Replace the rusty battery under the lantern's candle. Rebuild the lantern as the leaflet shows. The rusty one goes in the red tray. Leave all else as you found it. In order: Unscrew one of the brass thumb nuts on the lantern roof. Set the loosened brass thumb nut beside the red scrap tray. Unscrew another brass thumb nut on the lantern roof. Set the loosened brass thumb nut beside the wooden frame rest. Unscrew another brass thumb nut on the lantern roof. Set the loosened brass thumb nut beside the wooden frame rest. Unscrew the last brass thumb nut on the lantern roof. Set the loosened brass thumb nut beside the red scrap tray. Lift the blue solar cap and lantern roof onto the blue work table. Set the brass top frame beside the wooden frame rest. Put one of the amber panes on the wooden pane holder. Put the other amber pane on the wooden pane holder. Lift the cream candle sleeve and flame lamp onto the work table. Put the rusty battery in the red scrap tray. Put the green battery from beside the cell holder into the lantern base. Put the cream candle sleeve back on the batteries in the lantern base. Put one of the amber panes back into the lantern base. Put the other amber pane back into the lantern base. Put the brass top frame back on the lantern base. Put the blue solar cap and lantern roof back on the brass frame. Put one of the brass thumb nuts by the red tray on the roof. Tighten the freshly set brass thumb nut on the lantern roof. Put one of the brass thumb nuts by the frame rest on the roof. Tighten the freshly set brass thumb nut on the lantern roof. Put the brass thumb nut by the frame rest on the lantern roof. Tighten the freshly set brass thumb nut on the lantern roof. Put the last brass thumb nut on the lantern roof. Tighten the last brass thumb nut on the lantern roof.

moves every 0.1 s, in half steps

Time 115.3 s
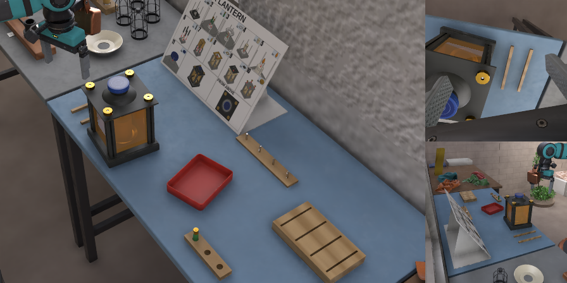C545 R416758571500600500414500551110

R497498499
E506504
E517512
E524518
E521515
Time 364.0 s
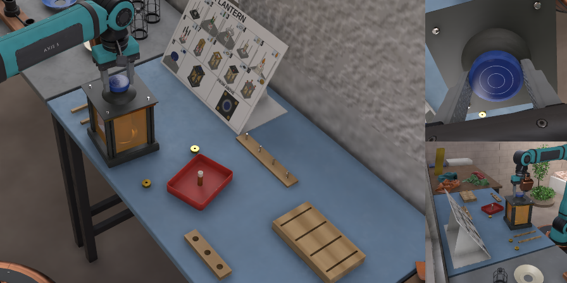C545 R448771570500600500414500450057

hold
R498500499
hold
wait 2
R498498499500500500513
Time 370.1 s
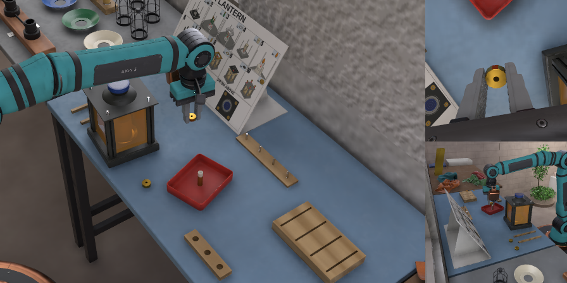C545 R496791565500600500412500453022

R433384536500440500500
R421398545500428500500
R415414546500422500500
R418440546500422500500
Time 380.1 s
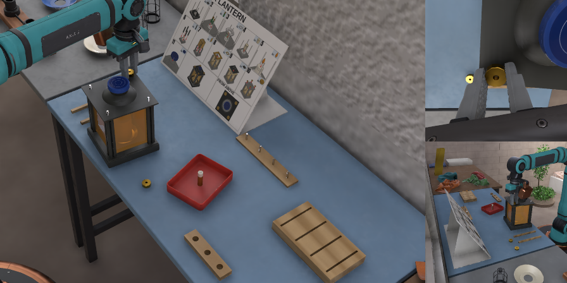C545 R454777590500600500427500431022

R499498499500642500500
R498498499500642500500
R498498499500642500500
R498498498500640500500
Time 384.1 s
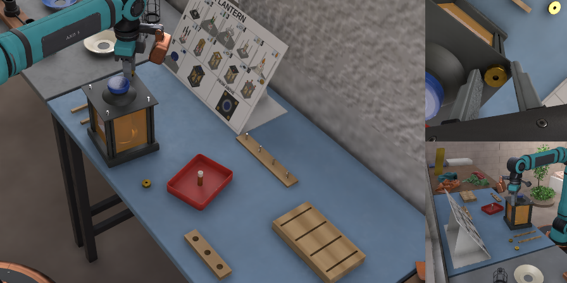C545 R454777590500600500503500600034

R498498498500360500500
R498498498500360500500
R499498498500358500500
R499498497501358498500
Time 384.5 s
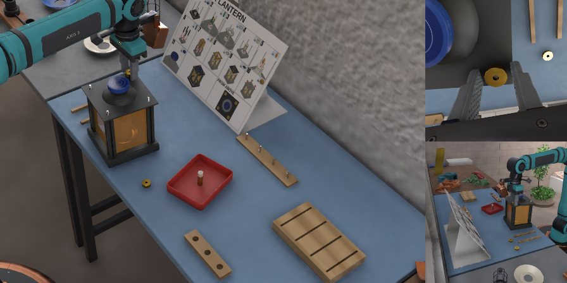C545 R454777590500600499430500571034

R498498499501358498500
R499498498500358500500
R497498499500358500500
R499498498501358502500
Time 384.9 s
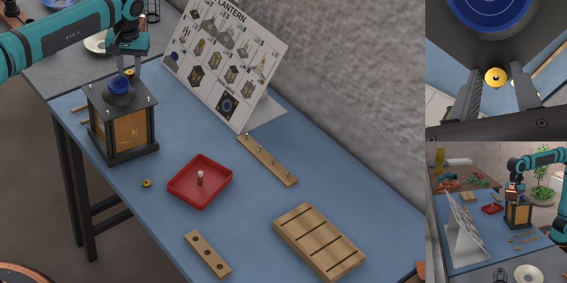C545 R454777590500600500400500497034

R498498498500360502500
R498496498500360500500
R498498499500360500500
R498498499500358500500
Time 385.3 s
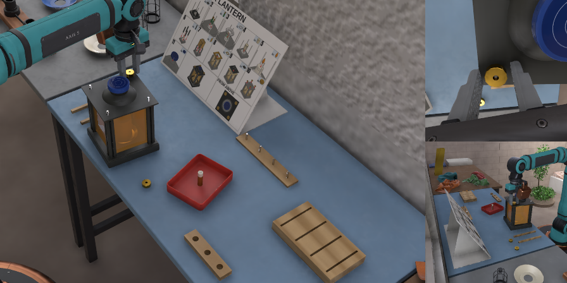C545 R453777590500600500433500426034

R499498499500372500500
R499498498500412500500
hold
hold
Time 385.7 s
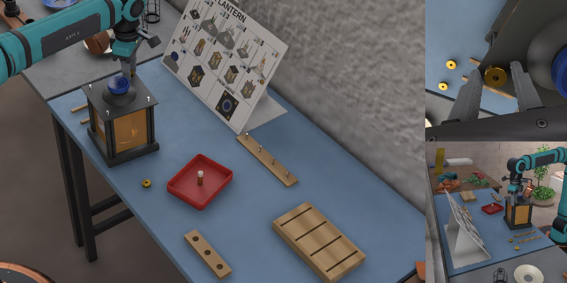C545 R454777590500600500476500403034

hold
hold
R498496499500500500466
hold
hold
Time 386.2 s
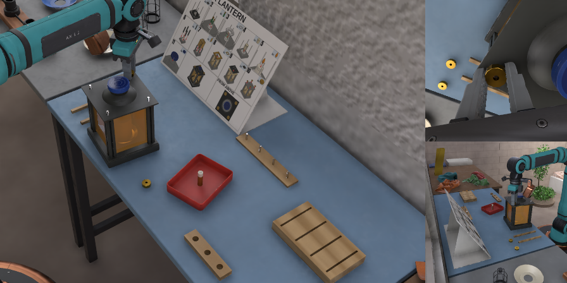C545 R454777590500600500476500403022

hold
R498498499500502500500
R498498499500532500500
R498498499500576500500
R498498499500616500500
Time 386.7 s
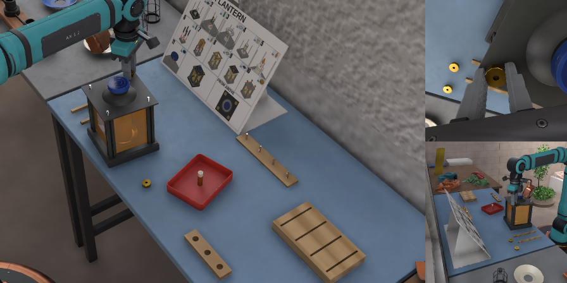C545 R454777590500600500461500408022

R499498498500634500500
R499498498500640500500
R499498499500640500500
R498498499500642500500
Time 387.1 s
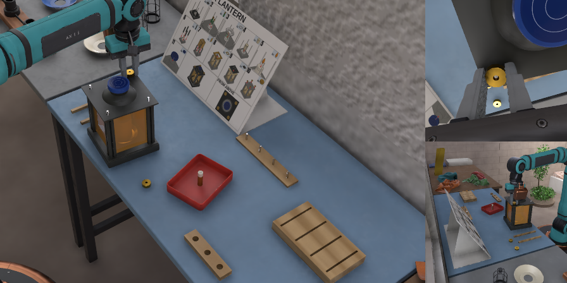C545 R454777590500600500407500462022

R498498499500642500500
R498498500500642500500
R498498498500642500500
R498498498500642500500
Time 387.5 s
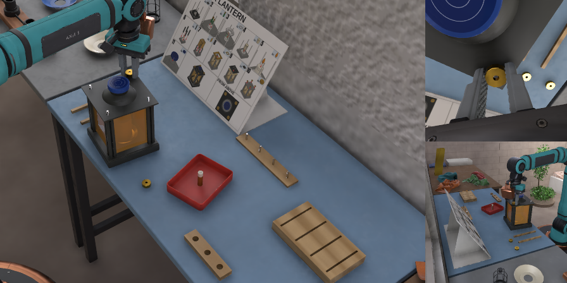C545 R454777590500600500409500542022

R497498499500642500500
R499498498500640500500
R499498499500640500500
R498498499500642500500
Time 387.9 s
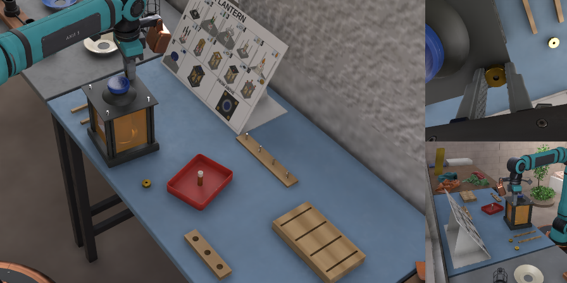C545 R454777590500600500468500595022

R498498499500642500500
R498498500500642500500
R498498498500640500500
R498498499500642500500
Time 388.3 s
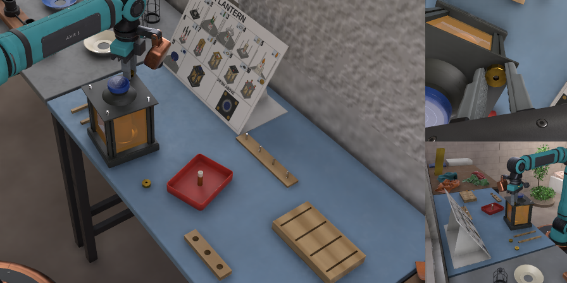C545 R454777590500600500547500588022

R499498498500642500500
R499498498500642500500
R498498499500642500500
R498498499500640500500
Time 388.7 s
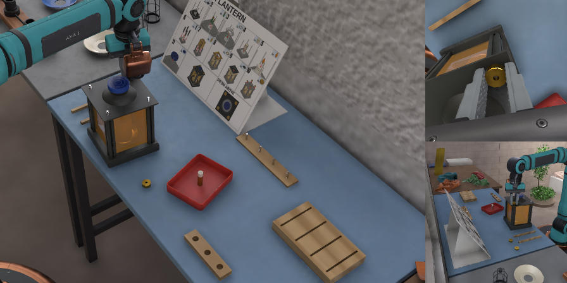C545 R454777590500600500596500526022

R498498499500612500500
R498498500500568500500
R498498498500530500500
hold
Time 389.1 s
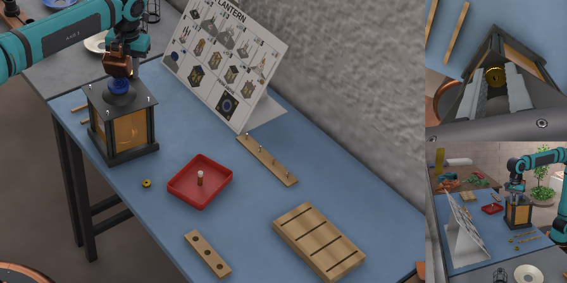C545 R454777590500600500597500477022

hold
hold
R498498499500500500512
hold
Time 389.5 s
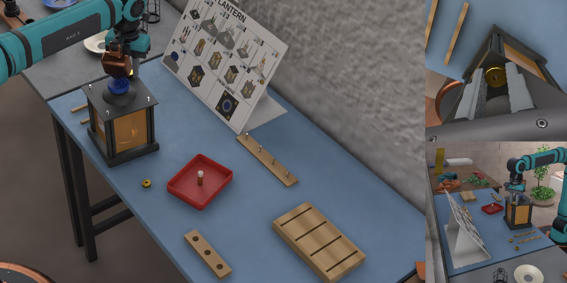C545 R454777590500600500597500476033

hold
hold
R500496498500490500500
R500496498500450500500
R500498498500406500500
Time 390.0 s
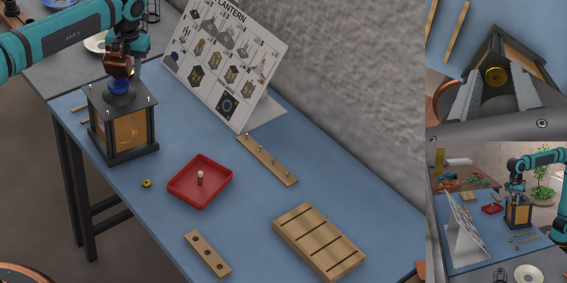C545 R454777590500600500599500483034

R498498500500374500500
R498498500500362500500
R498498500500360498500
R498498499501358498500
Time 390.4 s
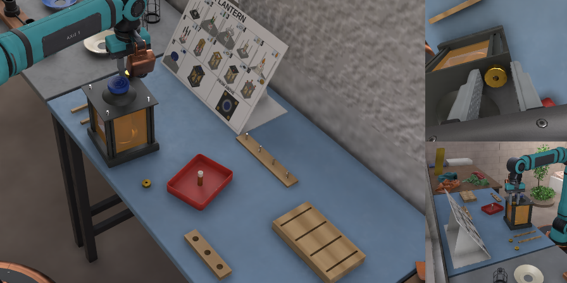C545 R454777590500600500584500554034

R497498498501358498500
R497496497500358500500
R499498498500358500500
R499498498500358500500
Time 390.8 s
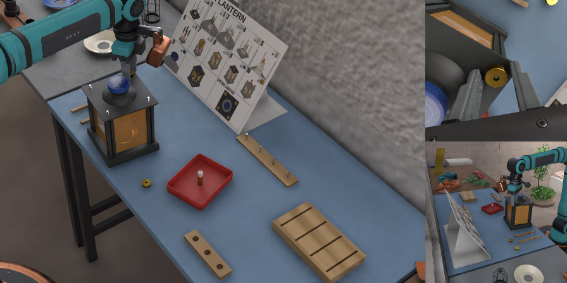C545 R453777590500600500518500598034

R500498498500360500500
R498498498500360500500
R499496498500360500500
R498498499502358501500
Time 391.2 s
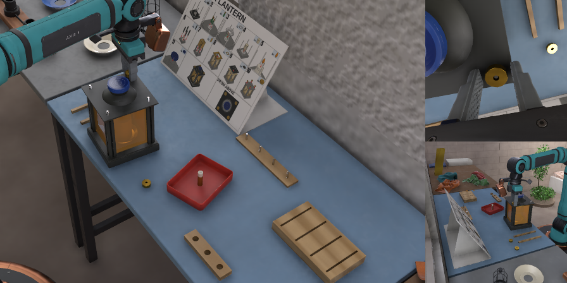C545 R454777590500600499441501580034

R498498499502358501500
R499498499501358501500
R497496499500358500500
R497496499500358500500
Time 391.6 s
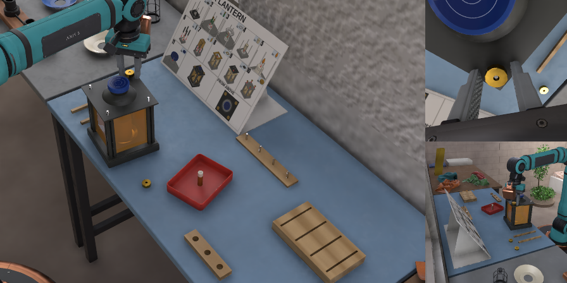C545 R454777590500600500401500512034

R498498498500358500500
R498498498500360500500
R499498498500360500500
R498498499500360500500
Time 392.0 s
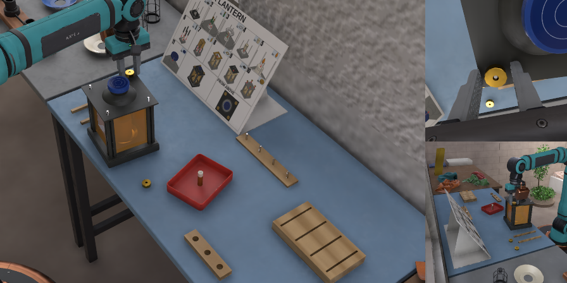C545 R453777590500600500423500436034

R498498499500366500500
R500498500500404500500
R500498500500448500500
hold
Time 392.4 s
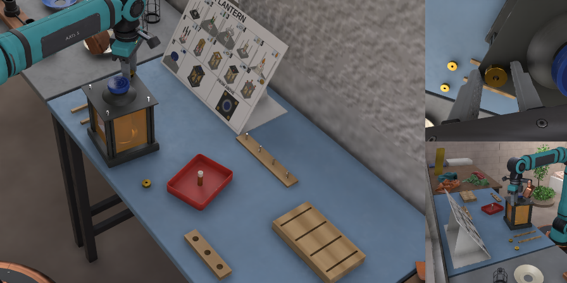C545 R454777590500600500474500403034

R498498499500496500500
hold
hold
hold
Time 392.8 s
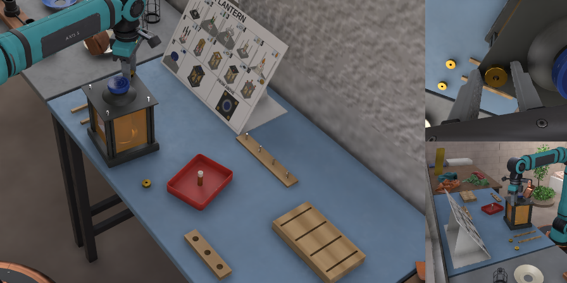C545 R454777590500600500476500403034

R500498498500500500466
hold
hold
hold
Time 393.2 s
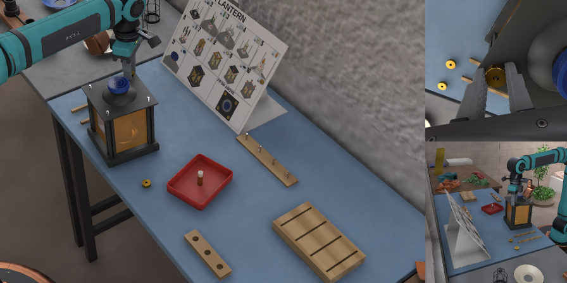C545 R454777590500600500476500403022

R498496499500524500500
R498496499500566500500
R498496499500604500500
R497496499500626500500
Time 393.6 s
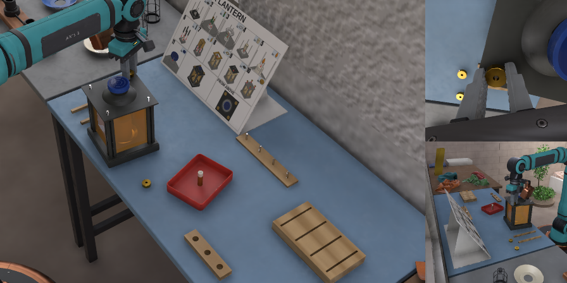C545 R454777590500600500442500419022

R499496498500634500500
R499496498500636500500
R498496499500636500500
R498496499500636500500
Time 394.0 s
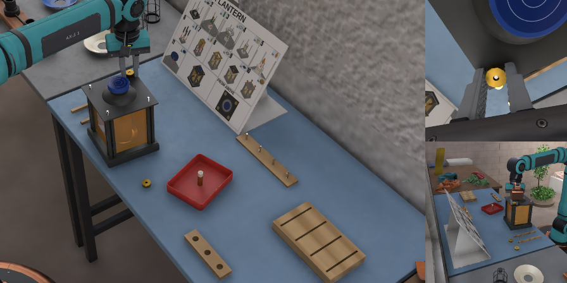C545 R454777590500600500401500483022

R498496499500636500500
R498496498500636500500
R498496498500636500500
R497496499500636500500
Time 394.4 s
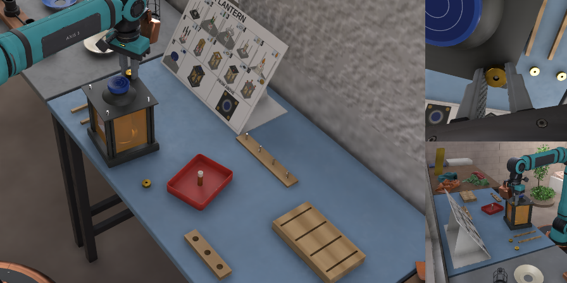C545 R454777590500600500418500558022

R499496498500636500500
R499496498500636500500
R498496499500636500500
R498496499500636500500
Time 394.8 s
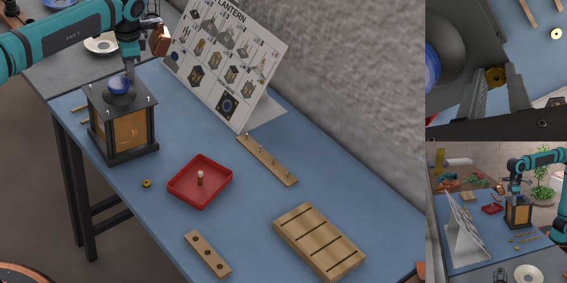C545 R454777590500600500483500599022

R498496499500636500500
R498496498500636500500
R498496498500636500500
R497496499500636500500
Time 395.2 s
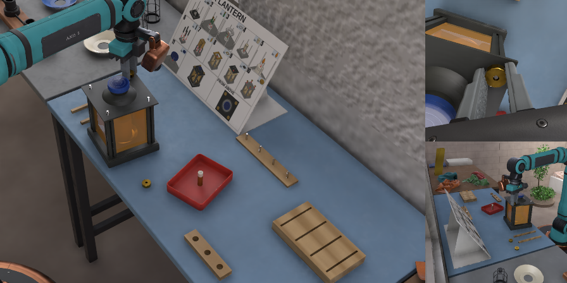C545 R454777590500600500558500582022

R499496498500636500500
R499496498500636500500
R498496499500638500500
R498498499500638500500
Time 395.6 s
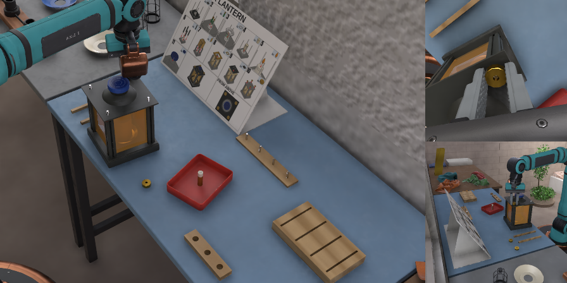C545 R454777590500600500599500517022

R498498499500614500500
R498496498500572500500
hold
hold
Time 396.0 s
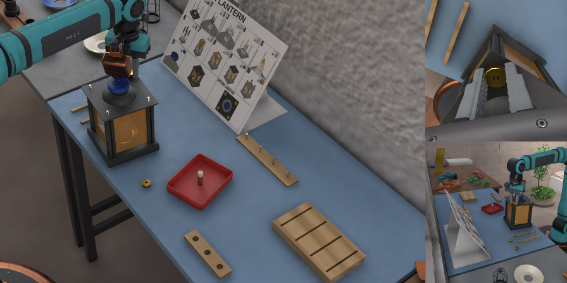C545 R454777590500600500597500477022

hold
hold
R498496499500502500514
hold
hold
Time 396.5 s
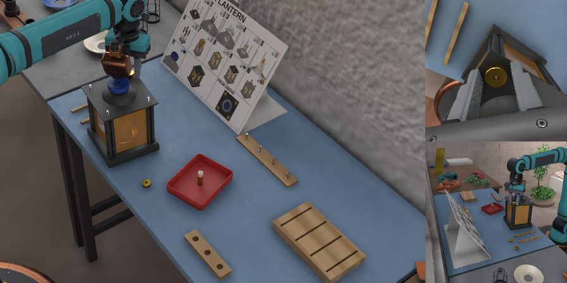C545 R453777590500600500597500477036

hold
R500496500
R500480498
R498460500
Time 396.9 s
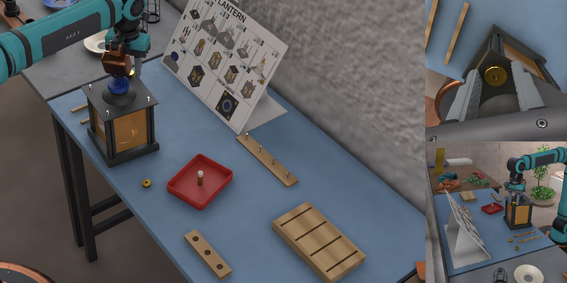C545 R454776590500600500597500476036

R495442505500492500500
R492438518500480500500
R486460544500454500500
R478490572500428500500
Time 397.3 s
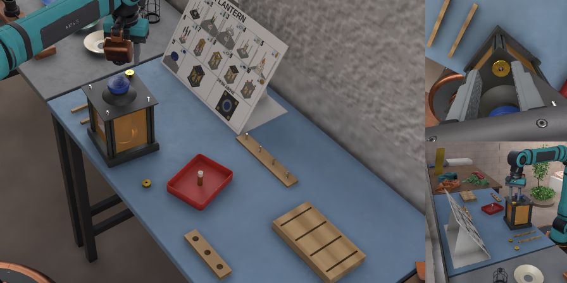C545 R452767594500600500600500491036

R468526601500400500500
R462552623500378500500
R458570634500368500500
R458580636502366501500
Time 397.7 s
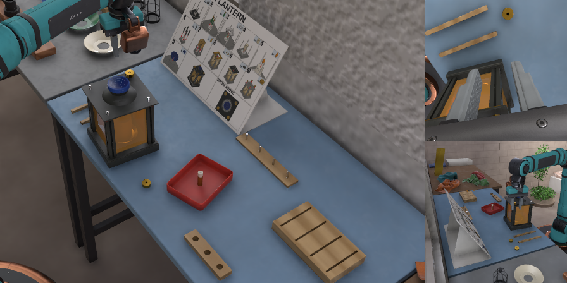C545 R447776615500600499583500556036

R460592628502374501500
R463604617503386500500
R469618599502402499500
R474626582502420499500
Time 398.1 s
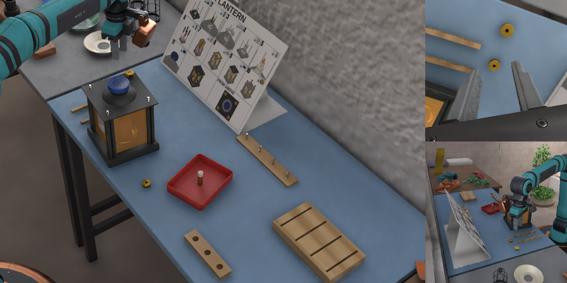C545 R441794634500600499532501595036

R483622553502448499500
R492608529502472501500
R498586509
R500564500
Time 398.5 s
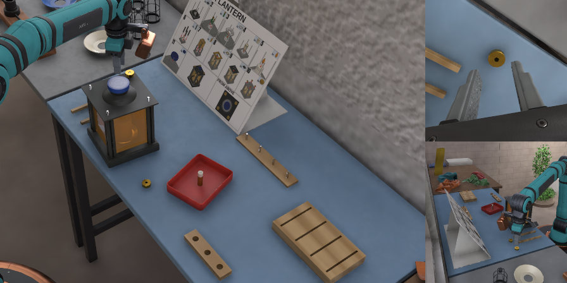C545 R439812639500600500515500599036

R500538498
hold
R500504498
hold
hold
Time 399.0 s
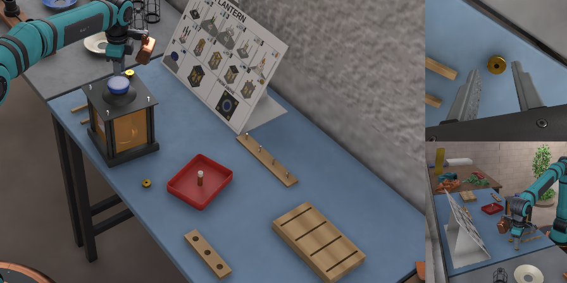C545 R439815639500600500515500599036

hold
R500514498
R500528500
R500540500
R500540500
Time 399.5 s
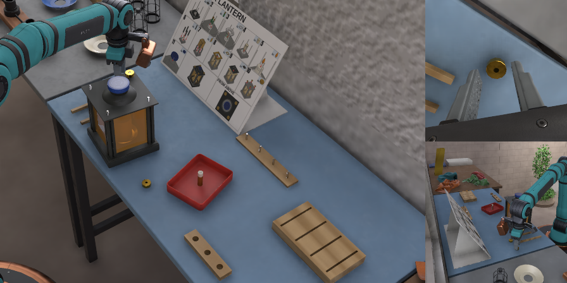C545 R440819640500600500515500599036

R498528498
hold
hold
hold
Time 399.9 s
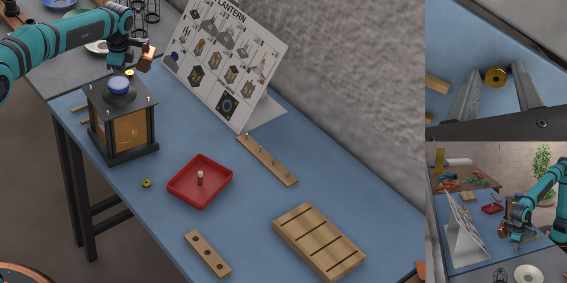C545 R439823639500600500515500599036

R500496498500500500464
hold
hold
R500498498
R500494498
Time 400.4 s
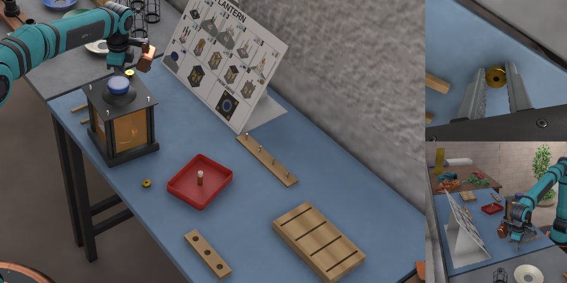C545 R439823639500600500515500599022

R500480498
R500460498
R500428498
R500404498500498500500
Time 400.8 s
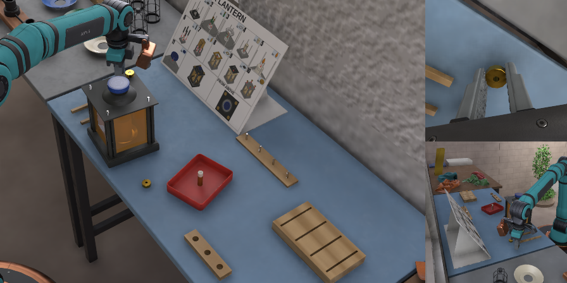C545 R439818639500600500515500599022

R499394492500488500500
R498398484500474500500
R493408465500442500500
R489418445500410500500
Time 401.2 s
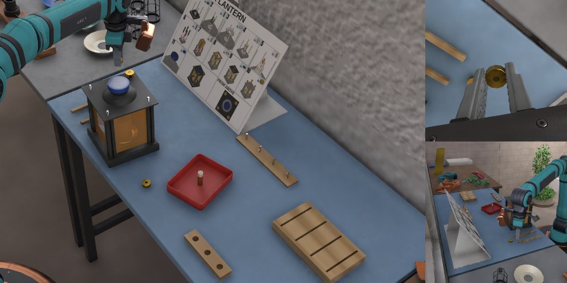C545 R439801637500600500502500600022

R487428428500384500500
R486438422500372500500
R485444418500368500500
R486448420500366500500
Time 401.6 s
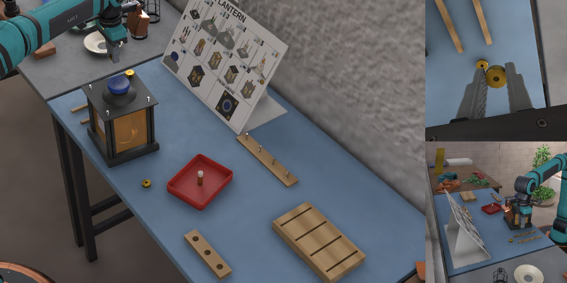C545 R437791625500600500437500578022

R485446419500364500500
R486448418500364500500
R486446416500364500500
R487446418500364500500
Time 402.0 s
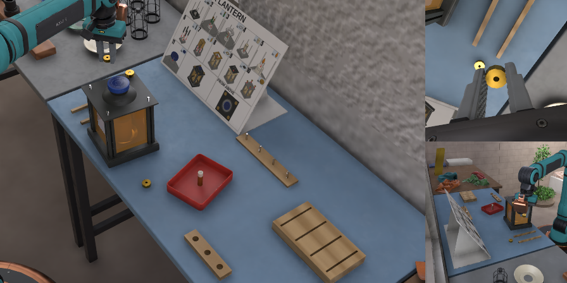C545 R435782612500600500401500511022

R485448419500364500500
R485448420498366500500
R487452423498374499500
R486456430498386499500
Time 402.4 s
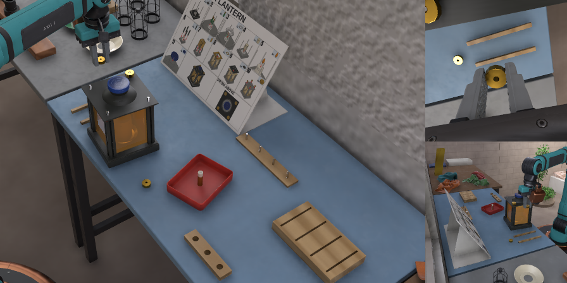C545 R432774599500600500421500439022

R489470439499400502500
R489480444499408501500
R490490439498402501500
R488494432500390500500
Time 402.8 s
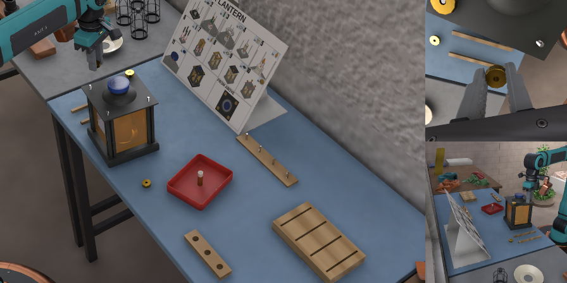C545 R431770589500600500467500406022

R485496429500386500500
R488496433500392500500
R490498446500414500500
R494496461500436500500
